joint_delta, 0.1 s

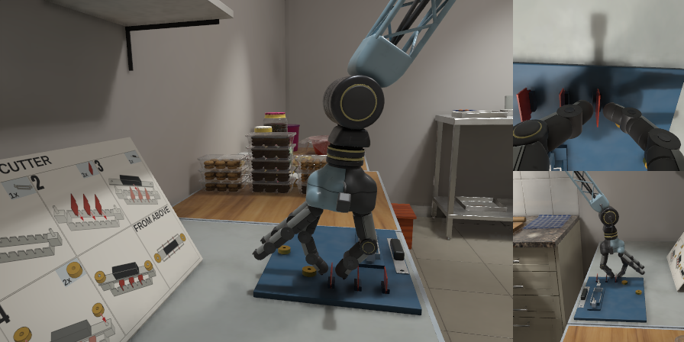R joints -5 50 -9 97 10 29 14, 782 -35 52, 9 -4 -100, 91 -39 10, 11, tips 0 -19 176, 30 123 158, 0 16 178, -30 123 158. Torso joints 478. Camera 1005 537 334, -16 -97 -19, -99 17 -2

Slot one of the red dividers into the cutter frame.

R500500500500500500500498t500503500i500502498m500499500r500502498
